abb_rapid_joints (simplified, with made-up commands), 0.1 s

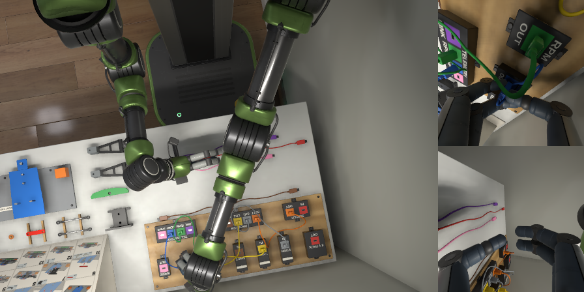R joints -3 -5 122 38 -110 -77, 398 -8 114, -7 97 -25, -7 25 97, 13, tips 0 -16 129, 12 15 130, -12 15 131. L joints -28 54 34 -8 -61 -123, 694 -161 29, -18 -38 -91, 91 29 -30, 0, tips 0 1 123, 12 -13 134, -12 7 125. Torso joints 574. Base. Camera 461 -22 1401, -7 2 -100, 17 98 0
T_ROB_R: MoveAbsJ [-2.7,-5.3,122.1,38.3,-110.4,-77.4], v10, fine, tool0;
T_ROB_R: g_MoveTo 13.5;
T_ROB_R: Set_thumb [0.0,-16.0,129.4];
T_ROB_R: Set_index [11.5,14.6,130.5];
T_ROB_R: Set_middle [-11.5,14.6,130.5];
T_ROB_L: MoveAbsJ [-28.4,54.0,33.8,-7.9,-61.3,-122.6], v10, fine, tool0;
T_ROB_L: g_MoveTo 0.0;
T_ROB_L: Set_thumb [0.0,1.4,123.0];
T_ROB_L: Set_index [11.5,-13.5,133.8];
T_ROB_L: Set_middle [-11.5,7.3,125.0];
Set_torso [573.9];
Set_base [0.0,0.0,0.0];

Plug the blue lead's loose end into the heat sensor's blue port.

T_ROB_R: MoveAbsJ [-2.7,-5.3,122.1,38.3,-110.3,-77.4], v10, fine, tool0;
T_ROB_R: g_MoveTo 13.9;
T_ROB_R: Set_thumb [0.0,-16.2,129.5];
T_ROB_R: Set_index [11.5,14.7,130.7];
T_ROB_R: Set_middle [-11.5,14.8,130.7];
T_ROB_L: MoveAbsJ [-28.4,54.1,33.5,-7.9,-61.2,-122.6], v20, fine, tool0;
T_ROB_L: Set_thumb [0.0,-14.5,110.1];
T_ROB_L: Set_index [11.5,15.3,113.7];
T_ROB_L: Set_middle [-11.5,17.0,117.2];
Set_base [0.0,-0.1,0.0];
